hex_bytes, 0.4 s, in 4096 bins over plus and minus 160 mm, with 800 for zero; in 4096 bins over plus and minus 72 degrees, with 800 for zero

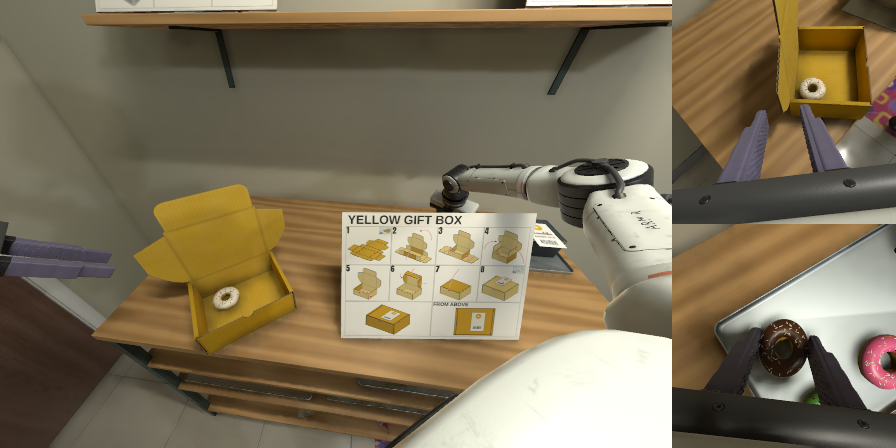R 404 525 622, 30 91 28, 68 0 -73, 57. L -451 335 293, 50 72 48, 69 0 -72, 39. Base. Head -29 39. Camera 1375, 0 63 78, 100 0 0

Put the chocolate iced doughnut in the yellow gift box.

8DD80460D800800800927800800800800800800B21800800800800800
